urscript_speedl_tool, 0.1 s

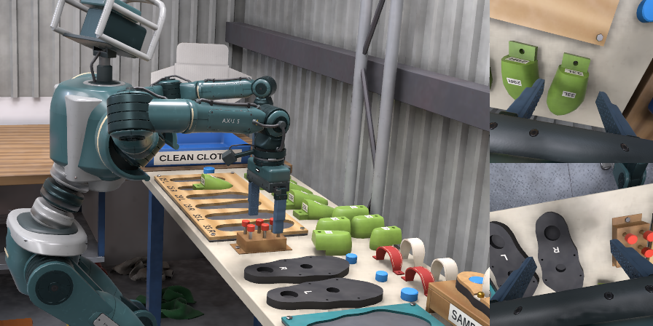R 71 517 1589, 0 100 1, -41 0 91, 110. L 78 560 2320, 1 100 0, -34 1 94, 77. Base. Camera 633, 1 24 97, 100 -5 0

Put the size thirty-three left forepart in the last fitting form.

speedl(in_tool([0.000, 0.000, 0.000, 0.00, 0.00, 0.00]), a=5) # right
rq_move(0) # right
speedl(in_tool([-0.009, -0.001, 0.111, 0.00, 0.00, 0.00]), a=5) # left
rq_move(76) # left
set_base([0.000, 0.000, 0.00])
